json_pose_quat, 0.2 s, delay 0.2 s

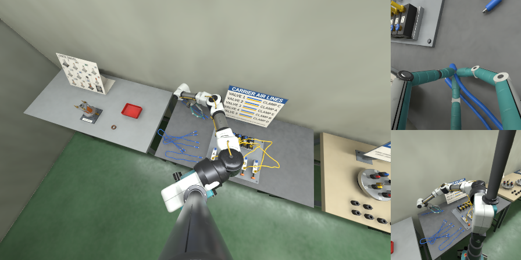R 491 -341 51, -67 -26 -70, 65 26 -72, 3, tips 0 -9 199, 6 4 200, -6 4 199. Base. Head -28 69. Camera 28 -34 1137, 32 -16 -93, -46 -89 0
{"arm": {"position": [0.491, -0.341, 0.051], "rotation": [0.222, -0.519, -0.761, 0.319], "gripper": 0.003, "thumb": [0.000, -0.009, 0.199], "index": [0.006, 0.004, 0.200], "middle": [-0.006, 0.004, 0.199]}, "base": [0.000, 0.000, 0.000], "head": [-0.482, 1.200]}

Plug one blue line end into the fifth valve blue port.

{"arm": {"position": [0.488, -0.343, 0.062], "rotation": [0.218, -0.516, -0.766, 0.316], "gripper": 0.006, "thumb": [0.000, 0.004, 0.195], "index": [-0.010, -0.006, 0.192], "middle": [0.010, -0.006, 0.192]}}
